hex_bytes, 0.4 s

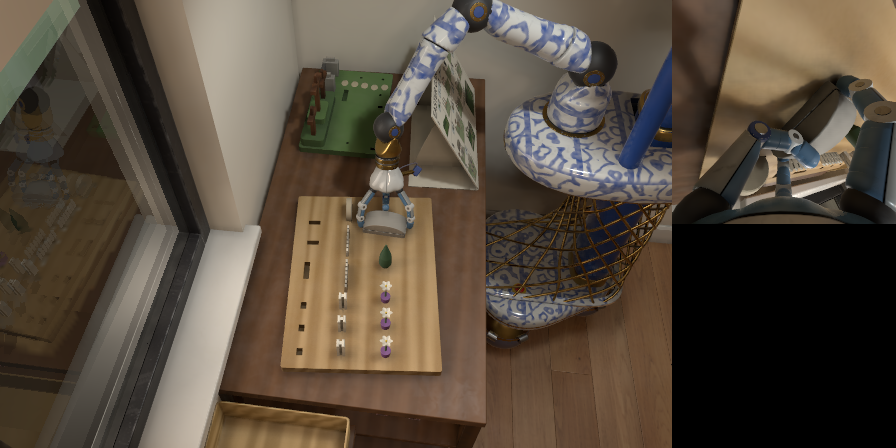R 85 1276 995, -2 93 -37, -6 -37 -93, 96, tips 0 27 98, 62 34 146, -61 34 146. Base. Camera 1299, -3 79 61, 100 4 0

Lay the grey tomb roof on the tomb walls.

80182378B8027F381A6FC80080080077C7F380F86C7F080A800800800
